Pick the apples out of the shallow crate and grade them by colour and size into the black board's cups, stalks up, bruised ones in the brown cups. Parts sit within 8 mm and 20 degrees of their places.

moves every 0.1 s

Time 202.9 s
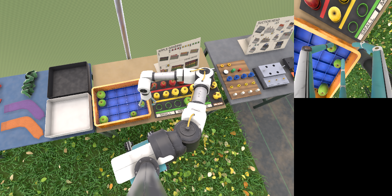C569 R495776345507600496518494402072t500458700i537521699m463521700e577680350

R440491471501499498500e440513518
R440492470501499498500e438511515
R442494470e439510511
R447498472
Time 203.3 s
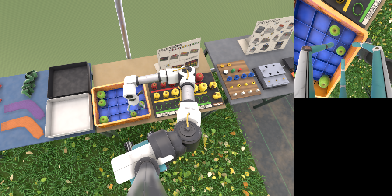C569 R474774335510599497518495402072t500458700i537521699m463521700e555685356

R455502477
R471508484
R486512491500500500500
R497511496
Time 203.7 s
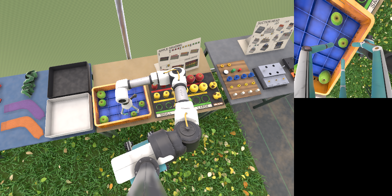C569 R465777330510599496518495402072t500458700i537521699m463521700e543689356

hold
hold
hold
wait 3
R500500499
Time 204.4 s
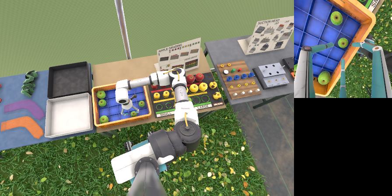C569 R465778330510599496518495402072t500458700i537521699m463521700e542689356

hold
hold
hold
R501511498t500503500i498499501m503499500
R502525498t500505500i496498501m504498500
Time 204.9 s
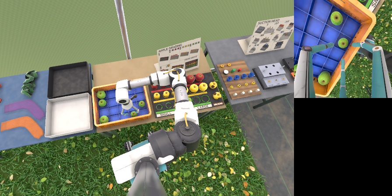C569 R465779330510599497518495402071t500458700i537521699m464521700e542690356

R504540497t500501500i500500501m501500500
R504546497t500508499i490495498m510494498
R505545497t500501500i498499500m501499500
R504538497t500508499i489494498m510494498
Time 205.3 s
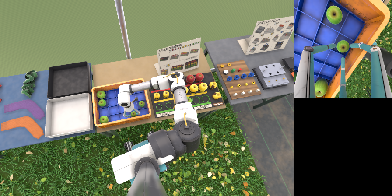C569 R467794330510599496518494402055t500465699i529517699m471517699e542697352

R503528498t500497501i503502501m496502501
R502519498
R500510498
R500504499t500499500
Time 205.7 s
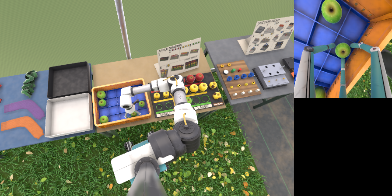C569 R468803329510599496518494402061t500463700i532519700m468518700e542701350

R499500499
hold
hold
Rt500506500i495497500m505497500
Rt500511500i491495500m509495500
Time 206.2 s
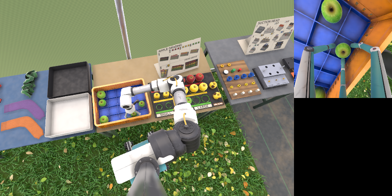C569 R468803329510599496518495402056t500466700i530517700m470517700e542701350

Rt500508498i491494498m510495498
Rt500516496i480488494m520488494
Rt500525491i467481487m532481487
Rt500527491i465480486m534480486
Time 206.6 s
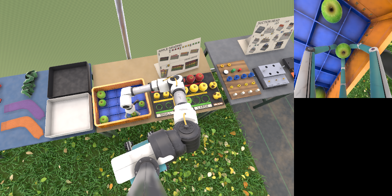C569 R468803329510599496518495402048t500471698i526516699m474516699e542701350

R500495499t500526492
R499489499m533479487
R499479499
R499470499
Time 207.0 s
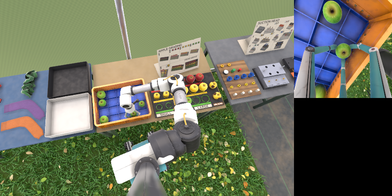C569 R468799329510599497518495402048t500471698i526516699m474516699e543699351

R501463499e506480510
R504458500
R506460501
R507468501
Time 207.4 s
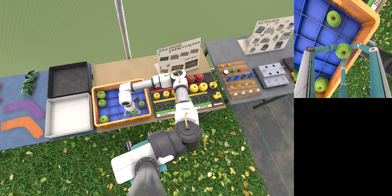C569 R469785330510599497518495402048t500471698i526516699m474516699e545692354

R506480501
R503489500
hold
hold
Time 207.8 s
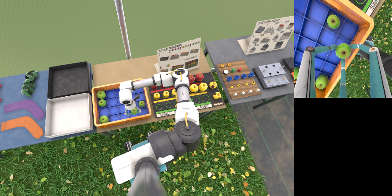C569 R470781330510599496518495402048t500471698i526516699m474516699e547690355

hold
R507491501
R516483504
R531477509
R543476513
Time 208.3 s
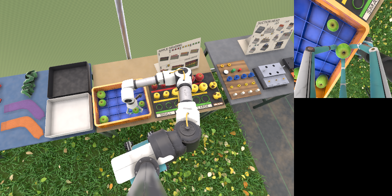C569 R476777332510599497519495402048t500471698i526516699m474516699e553687356

R552481516
R557486518
R559492519t500524493m533478486
R559496519
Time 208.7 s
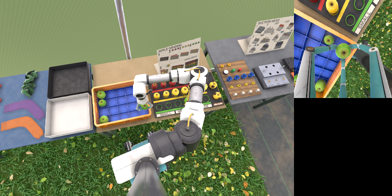C569 R495772338509599497518495402048t500471698i526516699m474516699e574680352

R558502518e557481476
R557509517e552483474
R552520516e543489475
R545531514
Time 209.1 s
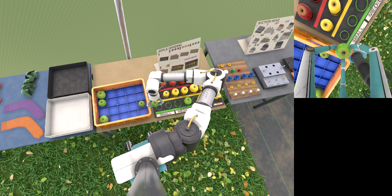C569 R515775345510599496518495402048t500471698i526516699m474516699e591674343

R531540509
R518544505
R507543501
R502538500
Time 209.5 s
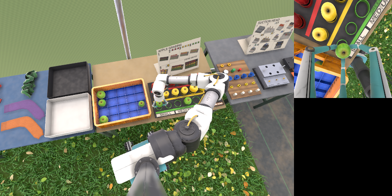C569 R523790348510599496518494402048t500471698i526516699m474516699e594678340

R500532499
R499526499
R499520498
R499514498
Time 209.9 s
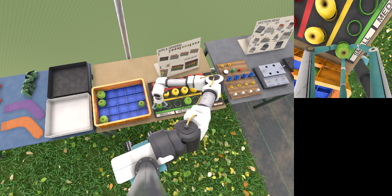C569 R523800348510599496518494402048t500471698i526516699m474516699e591683340

R500507499
R500502499
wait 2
Rt500512498i482490495m518489495
Rt500501500i500500501m500500501
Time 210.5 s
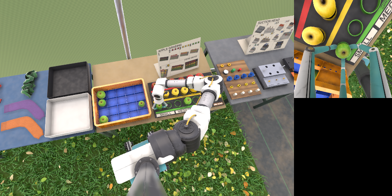C569 R523802348510599496518495402048t500470698i526516699m473516699e591684340

Rt500499500i501500500m499500500
Rt500499500i501501500m499501500
Rt500498499i501501499m499500499
Rt500498500i502501500m498501500
Rt500497500i503501500m497501500
